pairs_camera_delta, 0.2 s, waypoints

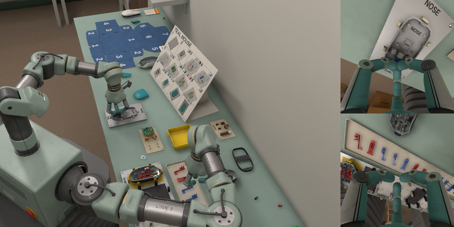R 95 244 1241, -1 71 70, 27 68 -68, 13, tips 0 -14 132, 12 7 132, -13 7 133. L -248 -7 1628, -1 71 70, 98 13 -12, 0, tips 0 7 133, 7 -4 134, -7 -4 134. Base. Camera 1175, 1 -71 -70

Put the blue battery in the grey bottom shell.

R: position x=+0 y=+0 z=+0 grip=+1 thumb thumb_x=+0 thumb_y=+0 thumb_z=+0 index index_x=+0 index_y=+0 index_z=+0 middle middle_x=+0 middle_y=+0 middle_z=+0 | L: position x=+0 y=+3 z=+3 rotation rx=+0.0 ry=+0.3 rz=+0.4 grip=+1 thumb thumb_x=+0 thumb_y=-3 thumb_z=-2 index index_x=-4 index_y=+3 index_z=-3 middle middle_x=+5 middle_y=+3 middle_z=-3 | base forward=+0 left=+0 turn_left=+0.0
